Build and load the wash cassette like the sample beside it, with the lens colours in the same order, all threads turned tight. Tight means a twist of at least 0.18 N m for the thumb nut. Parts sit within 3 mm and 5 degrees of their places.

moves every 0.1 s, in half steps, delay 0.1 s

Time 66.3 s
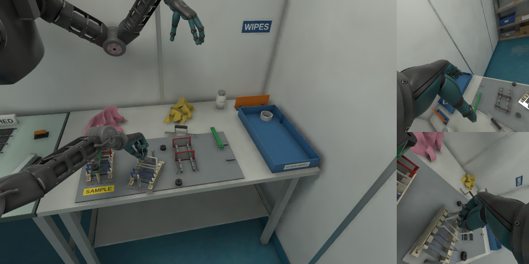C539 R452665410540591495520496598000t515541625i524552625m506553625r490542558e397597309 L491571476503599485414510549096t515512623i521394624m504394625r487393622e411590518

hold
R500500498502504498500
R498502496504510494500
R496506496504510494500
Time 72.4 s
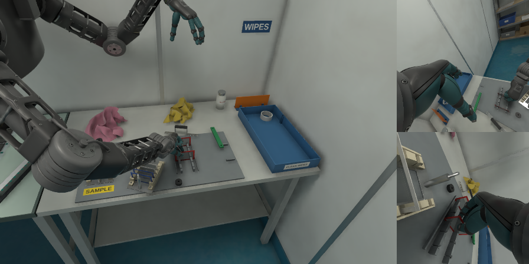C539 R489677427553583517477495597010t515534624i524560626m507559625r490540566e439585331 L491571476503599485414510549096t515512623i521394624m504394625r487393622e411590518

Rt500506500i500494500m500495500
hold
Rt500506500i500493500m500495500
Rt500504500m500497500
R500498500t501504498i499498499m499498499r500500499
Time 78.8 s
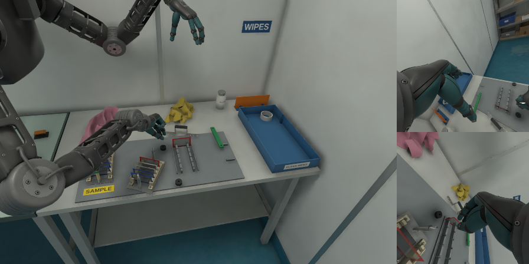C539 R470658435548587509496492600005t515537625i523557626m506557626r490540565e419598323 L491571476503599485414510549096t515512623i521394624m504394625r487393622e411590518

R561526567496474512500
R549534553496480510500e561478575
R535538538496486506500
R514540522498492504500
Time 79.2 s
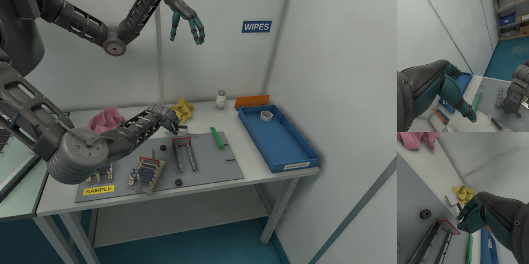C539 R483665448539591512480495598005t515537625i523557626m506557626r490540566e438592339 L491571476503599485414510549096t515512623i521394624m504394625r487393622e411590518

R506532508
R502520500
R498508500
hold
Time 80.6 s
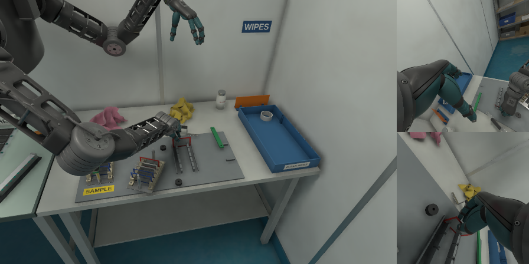C539 R484676449538592513478495597009t515535625i523559626m506559626r490540566e439594348 L491571476503599485414510549096t515512623i521394624m504394625r487393622e411590518

hold
hold
hold
Rt500507500i500494500m500494500
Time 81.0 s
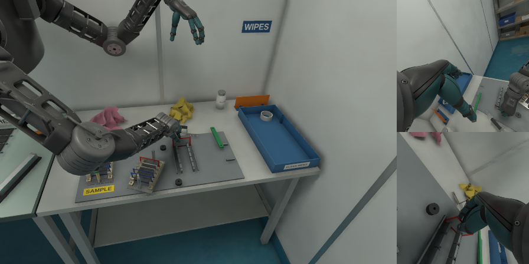C539 R484677449538592513478495597009t515535625i523559626m506559626r490540566e439594348 L491571476503599485414510549096t515512623i521394624m504394625r487393622e411590518

hold
Rt500507499i500493499m500494499
Ri500498499m500499499
R498498500t501508497i500498498m500498498r500500499
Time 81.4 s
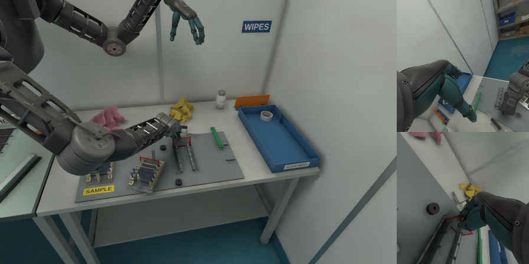C539 R484677449538592513478495597000t515540625i524553626m507554625r490540566e439594348 L491571476503599485414510549096t515512623i521394624m504394625r487393622e411590518

R498488500i499498499r500500497
R500472502i499497499
R502454502m499497499r500500497
R498440498r500500497
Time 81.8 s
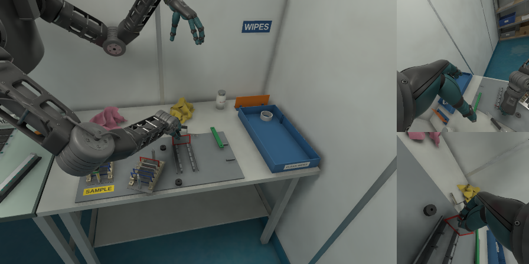C539 R484673449538592513478495597000t515542624i523553625m507554625r490540563e439593347 L491571476503599485414510549096t515512623i521394624m504394625r487393622e411590518

R492422492500502500500
R488410486500506500500r500501497
R478408476500510502500
R466412466500514500500
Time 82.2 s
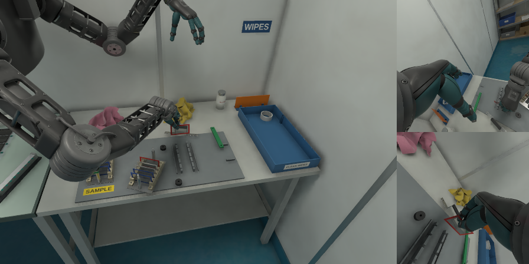C539 R483655447538592512481495598000t515541624i523553625m506554625r490541559e440589340 L491571476503599485414510549096t515512623i521394624m504394625r487393622e411590518

R453426455500520500500
R441444445500524500500
R435470437500528500500
R431498433500528500500r499501499
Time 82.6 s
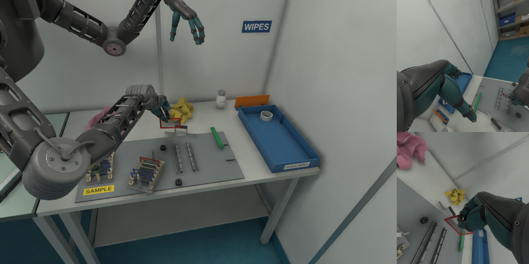C539 R472640437540591506496496600000t515541624i523553625m506554625r490541559e434587326 L491571476503599485414510549096t515512623i521394624m504394625r487393622e411590518

R435530437500526502500e437510445
R443556445500524502500e437516459
R457574459500520500500e444522475
R470582470500514500500
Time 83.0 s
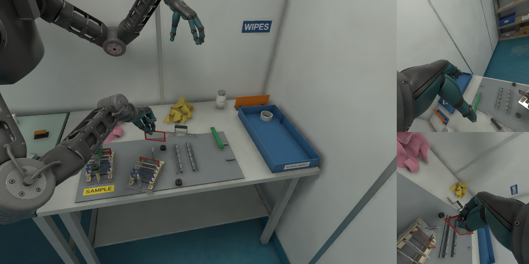C539 R458648423540592498516496599000t515541624i523553625m506554625r489542558e421590315 L491571476503599485414510549096t515512623i521394624m504394625r487393622e411590518

R482574482
R490562492500504500500
R496546496
R498532498
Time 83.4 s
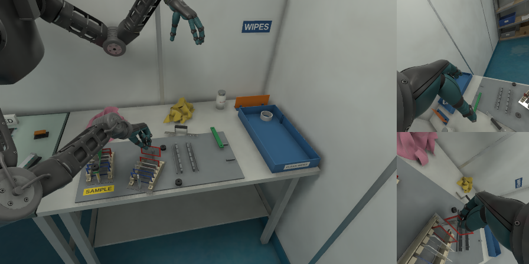C539 R454663420540592495521496598000t515541624i523553625m506554625r489542558e412595314 L491571476503599485414510549096t515512623i521394624m504394625r487393622e411590518

R502516500
hold
R500500500
hold
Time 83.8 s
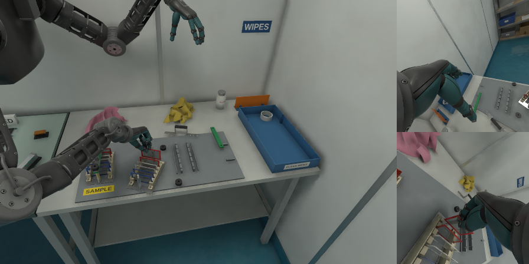C539 R454666420540591495521496598000t515541624i523553625m506554625r489542558e411596315 L491571476503599485414510549096t515512623i521394624m504394625r487393622e411590518

hold
Rt500505498
R500500498502500498500
R502502494508502498500
R502506494510502500500
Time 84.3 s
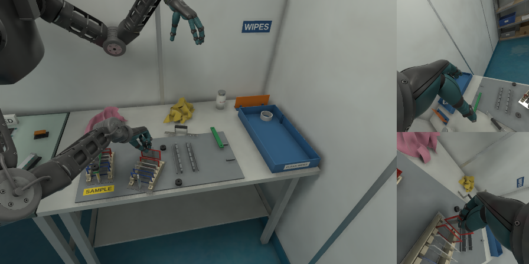C539 R454666420541591496521495598000t514541624i523553625m506554625r489542558e411596314 L491571476503599485414510549096t515512623i521394624m504394625r487393622e411590518

R500510496
R500510500
R500510500
R500510500
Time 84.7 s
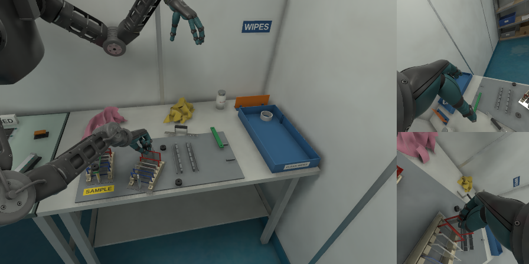C539 R454668419541591500522491597000t514541624i523553625m506553625r489542558e409596313 L491571476503599485414510549096t515512623i521394624m504394625r487393622e411590518

R500512500
R500512500
R500510500
R500510500
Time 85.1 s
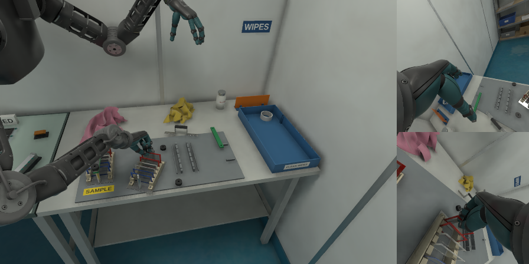C539 R454670419541591500522491597000t514541624i523553625m506553625r489542558e408597314 L491571476503599485414510549096t515512623i521394624m504394625r487393622e411590518

R500510500
R500512500
R500512500
R500510500
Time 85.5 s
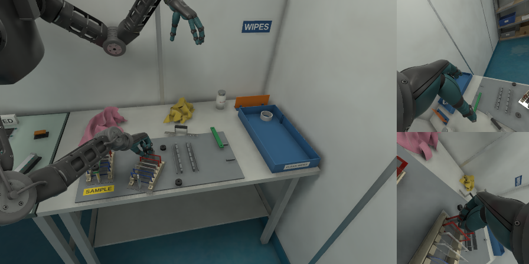C539 R454672419541591500522491597000t514541624i523553625m506553625r489542558e408598315 L491571476503599485414510549096t515512623i521394624m504394625r487393622e411590518

R500506500
R500504500
R500504500
R500504500
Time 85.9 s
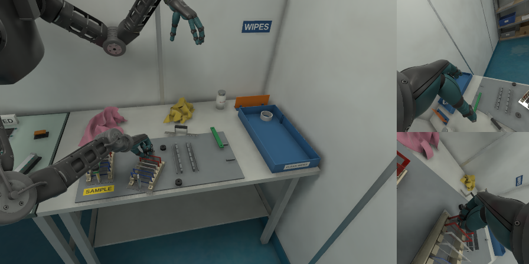C539 R454674419541591500522491597000t514541624i523553625m506553625r489542558e407599315 L491571476503599485414510549096t515512623i521394624m504394625r487393622e411590518

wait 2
Rt500504499
Rt500501500i500499500m500499500
Rt500499500i500501500m500501500
Rt500498500i500503500m500503500
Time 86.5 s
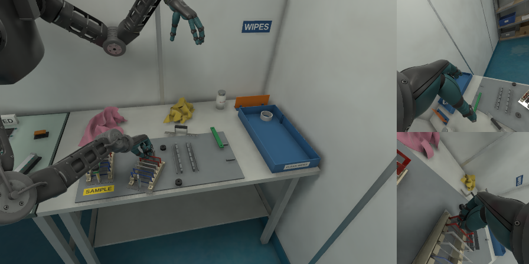C539 R454674419541591500522491597000t514540625i523553625m506553625r489542558e407599315 L491571476503599485414510549096t515512623i521394624m504394625r487393622e411590518

hold
hold
R500498500t500498500
R500486500
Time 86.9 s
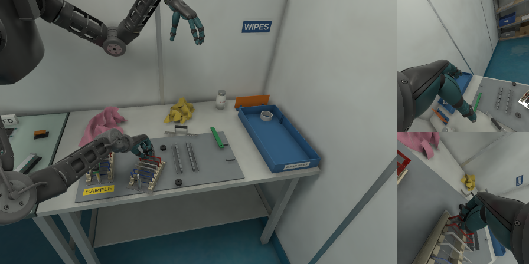C539 R454674419541591500522491597001t514539624i523555625m506556625r489542558e407599315 L491571476503599485414510549096t515512623i521394624m504394625r487393622e411590518

R500472500
R502456498t501499500r500499503
R502444500i500501500r500499505
R502446500r500499505
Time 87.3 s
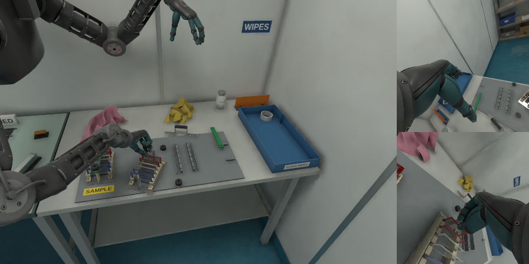C539 R454667419541591500522491597003t514537624i523556625m506556625r489541559e408597314 L491571476503599485414510549096t515512623i521394624m504394625r487393622e411590518

R500458500r501499505
R498476500m500501500
hold
Rr500500501
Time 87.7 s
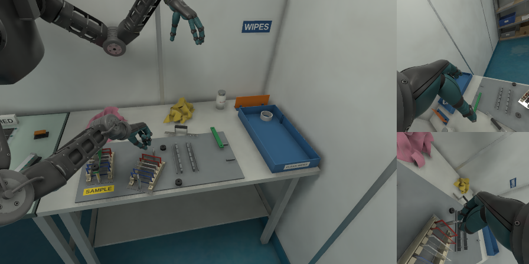C539 R454659419541591500522491597004t515537624i523556625m506556625r490540565e410594311 L491571476503599485414510549096t515512623i521394624m504394625r487393622e411590518

hold
B501500500
B510500500
B524500500
B539500500
B549500500
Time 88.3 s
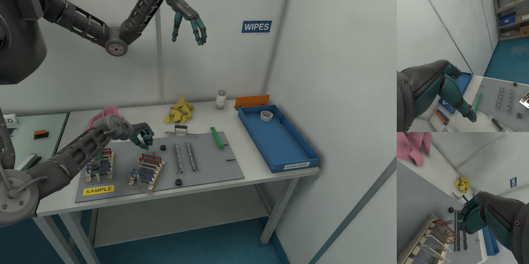C539 R458660420541591499522491597004t515537624i523556625m506557625r490540566e415594312 L495572477503599485414510549096t515512623i521394624m504394625r487393622e415590519

B552500500
B547500500
B535500500
B518500500
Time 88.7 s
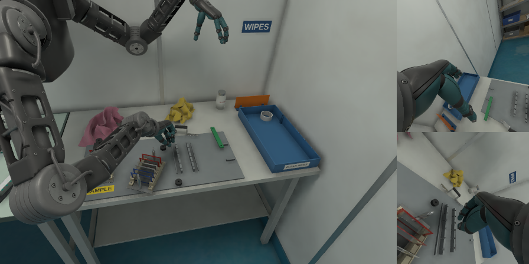C539 R480659424541591500522491597004t515537624i523556625m506557625r490540566e435594317 L517571482503599485414510549096t515512623i521394624m504394625r487393622e436590523

hold
hold
R498500500
hold
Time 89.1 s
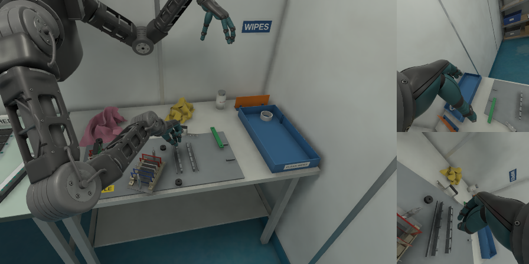C539 R484660425541591500522491597004t515537624i523556625m506557625r490540566e440594318 L520572482503599485414510549096t515512623i521394624m504394625r487393622e441590524

hold
hold
Ri500501500
Rt500493502i501509503m500496497
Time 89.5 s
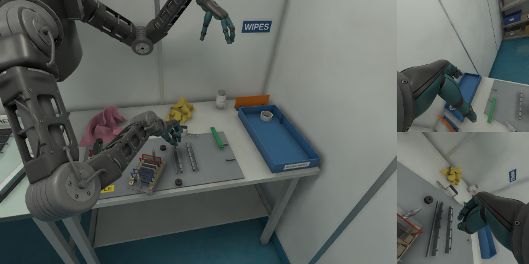C539 R484660425541591500522491597004t515537624i523556625m506557625r490540566e440594318 L520571482503599485414510549096t515512623i521394624m504394625r487393622e440590524

Rt500478503i499525504m499487484
Rt500464501i497537501m500484465
Rt501461498i493537496m500491461
Rt500471496i494525495m501500470
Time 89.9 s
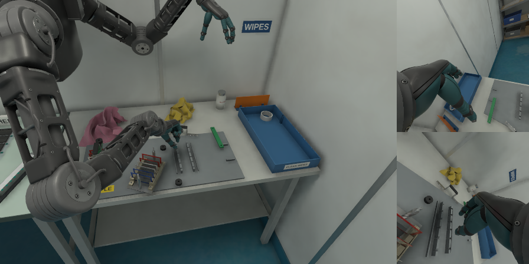C539 R484659425541591500522491597030t515517627i523581629m505543606r490540566e440594318 L521571482503599485414510549096t515512623i521394624m504394625r487393622e440590524

Ri495512496m501503484
Rt500494498
hold
hold
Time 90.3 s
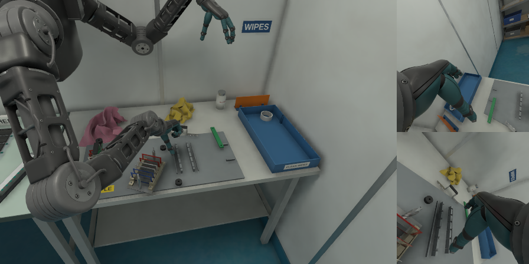C539 R484659425541591500522491597069t515489623i516603625m506543575r490540566e440594318 L521571482503599485414510549096t515512623i521394624m504394625r487393622e440590524

hold
hold
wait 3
R508502508500506502500t500508502i499495501
R516506516500512504500t500516501i499488501
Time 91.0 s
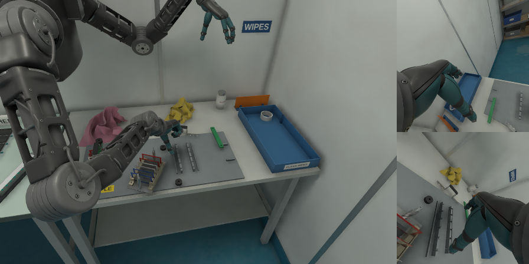C539 R484660425541591499522491597069t515488623i516602625m506543574r490540566e440594318 L521571482503599485414510549096t515512623i521394624m504394625r487393622e440590524

R526510524500518506500t500516498
R534514530500522506500t500512494i500494498
R543516537500528508500t500511487i500494490
R549518543500532510500t501510485i501490484
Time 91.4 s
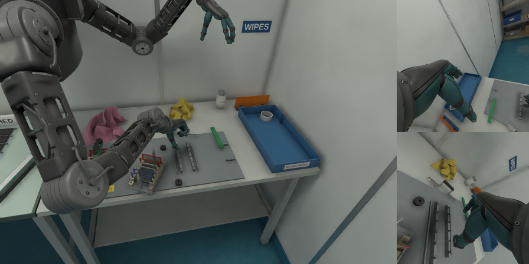C539 R491662431536593494537492593044t515507620i515589625m506543574r490540566e441600325 L521571482503599485414510549096t515512623i521394624m504394625r487393622e440590524

R551520545502534510500t501512488i501490484
R551522543502534510500t501512494i501490491
R551522543502534508500t500507498i501490497
R551520545502534508500i500499499m500500499
